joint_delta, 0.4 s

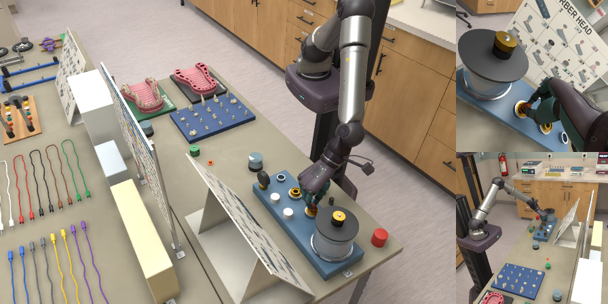R joints -77 48 -13 84 -40 35 91, 357 525 90, 0 0 -100, 98 19 0, 0, tips 15 37 124, 16 58 125, 7 45 63, -10 43 56, -22 41 51. Torso joints 677. Base. Camera 792 1080 923, -23 -70 -67, -94 35 -5

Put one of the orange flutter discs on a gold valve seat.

R497503496503498494507500t502511497i501489496m500500501r500499500l500500500 B500500500
